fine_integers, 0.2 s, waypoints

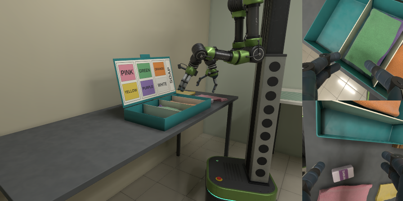R 285 -10 138, 34 -7 -94, 92 -17 34, 107, tips 0 -63 146, 12 62 146, -12 62 147. L 424 335 182, 39 24 -89, 5 -97 -24, 44, tips 0 31 146, 12 -30 147, -12 -30 147. Base. Camera 293 1551 399, 25 -94 -23, -97 -26 0
28521,-1010,13756,21955,18237,3188,10739,0,-6254,14592,1151,6215,14643,-1152,6176,14661,42405,33493,18233,-28336,-35,-5865,4412,0,3105,14560,1151,-3032,14691,-1152,-3002,14681,0,0,0

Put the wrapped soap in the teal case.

28526,-1034,13757,21952,18233,3194,10785,0,-6282,14586,1152,6218,14710,-1152,6226,14722,42406,33435,18258,-28335,-33,-5880,4399,0,3068,14559,1151,-3042,14685,-1151,-3012,14674,-76,-1131,-1049
